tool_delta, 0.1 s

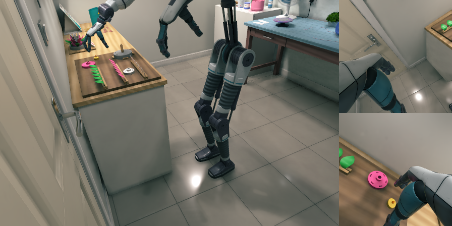R -553 490 1618, 0 100 0, -92 0 -38, 112, tips 21 -10 153, 33 119 157, 9 125 154. L 26 250 822, 27 96 12, 87 -30 39, 119, tips 22 14 152, 30 -130 154, 6 -130 154. Base. Camera 1398, -4 56 83, 100 7 0

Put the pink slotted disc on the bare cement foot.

R513518472500500500495t500503500i500504498m500497500 L500500500 B500500500
